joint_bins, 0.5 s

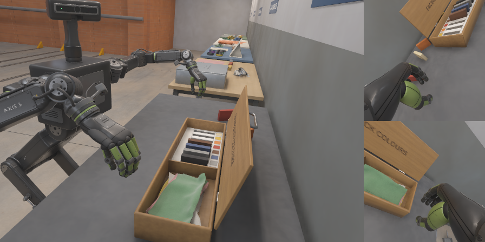R joints 75 79 -50 112 72 -75 31, 484 -388 1008, 16 0 -99, 99 0 16, 37, tips 15 21 124, 21 73 126, 4 73 125, -13 73 122, -28 75 110. L joints 68 97 -60 89 116 -65 -39, 407 523 941, 6 -1 -100, -88 47 -6, 34, tips 14 -23 124, 23 -71 126, 6 -71 125, -10 -41 66, -21 -39 60. Torso joints 312. Base. Camera 770 -829 1357, -28 87 -39, 94 34 7

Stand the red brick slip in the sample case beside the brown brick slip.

128 128 128 127 128 128 128 98 128 128 128 128 128 128 128 128 128 128 128 128 128 128 128 128 128 128 128 127 128 129 90 128 128 128 128 128 128 128 128 128 128 128 128 128 128 128 128 114 204 92
